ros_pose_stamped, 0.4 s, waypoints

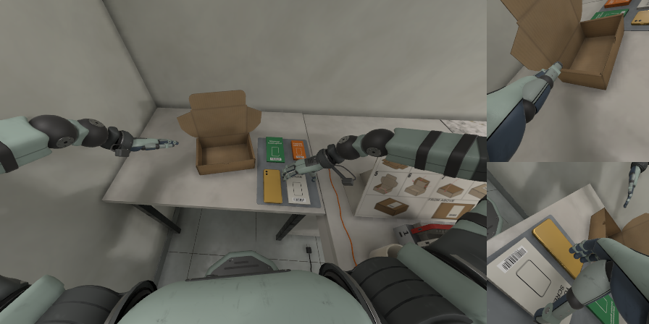R 407 -236 810, 1 1 -100, 15 99 1, 81, tips 13 -14 101, 18 92 102, 3 93 103, -10 95 99. L 481 252 879, -25 -21 -94, -84 53 11, 24, tips 47 -87 62, 22 -120 81, 3 -128 86, -15 -121 82. Base. Head -5 54. Camera 126 -7 1338, 58 -5 -81, -8 -100 0
right_pose: {position: {x: 0.4068, y: -0.2357, z: 0.8097}, orientation: {x: 0.074, y: 0.997, z: 0.006, w: 0.004}}
right_gripper: {position: 0.0806}
right_thumb: {thumb_x: 0.0126, thumb_y: -0.0141, thumb_z: 0.1009}
right_index: {index_x: 0.0177, index_y: 0.0923, index_z: 0.1021}
right_middle: {middle_x: 0.0032, middle_y: 0.0933, middle_z: 0.1030}
right_ring: {ring_x: -0.0103, ring_y: 0.0950, ring_z: 0.0992}
left_pose: {position: {x: 0.4809, y: 0.2523, z: 0.8787}, orientation: {x: 0.485, y: -0.858, z: 0.031, w: 0.164}}
left_gripper: {position: 0.0243}
left_thumb: {thumb_x: 0.0469, thumb_y: -0.0874, thumb_z: 0.0622}
left_index: {index_x: 0.0225, index_y: -0.1201, index_z: 0.0811}
left_middle: {middle_x: 0.0034, middle_y: -0.1285, middle_z: 0.0861}
left_ring: {ring_x: -0.0146, ring_y: -0.1212, ring_z: 0.0817}
base: {forward: 0.0000, left: 0.0000, turn_left: 0.000}
head: {pan: -0.080, tilt: 0.948}

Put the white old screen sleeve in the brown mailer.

right_pose: {position: {x: 0.4032, y: -0.2433, z: 0.8080}, orientation: {x: 0.074, y: 0.997, z: 0.002, w: 0.002}}
right_thumb: {thumb_x: 0.0128, thumb_y: -0.0154, thumb_z: 0.1008}
right_index: {index_x: 0.0178, index_y: 0.0939, index_z: 0.1012}
right_middle: {middle_x: 0.0032, middle_y: 0.0951, middle_z: 0.1030}
right_ring: {ring_x: -0.0103, ring_y: 0.0948, ring_z: 0.0993}
left_pose: {position: {x: 0.4815, y: 0.2527, z: 0.8783}, orientation: {x: 0.485, y: -0.858, z: 0.031, w: 0.164}}
left_gripper: {position: 0.0241}
left_thumb: {thumb_x: 0.0469, thumb_y: -0.0875, thumb_z: 0.0622}
left_index: {index_x: 0.0225, index_y: -0.1207, index_z: 0.0813}
left_middle: {middle_x: 0.0035, middle_y: -0.1285, middle_z: 0.0860}
left_ring: {ring_x: -0.0147, ring_y: -0.1213, ring_z: 0.0816}
base: {forward: 0.0001, left: 0.0000, turn_left: 0.000}
